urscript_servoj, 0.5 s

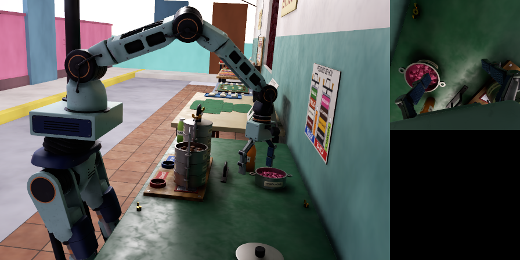R joints 3 61 21 75 -25 49 67, 617 107 94, -1 0 -100, -66 -75 1, 138. Torso joints 423. Base. Camera 540 -1150 548, -12 96 -25, 99 13 5
servoj([0.0462, 1.0665, 0.3746, 1.3134, -0.4303, 0.8543, 1.1658])
rq_move(0)
set_torso([0.423])
set_base([0.000, 0.000, 0.0000])

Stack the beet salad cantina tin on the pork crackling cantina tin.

servoj([-0.1370, 1.3095, 0.4178, 0.8336, -0.4535, 1.0750, 0.9570])
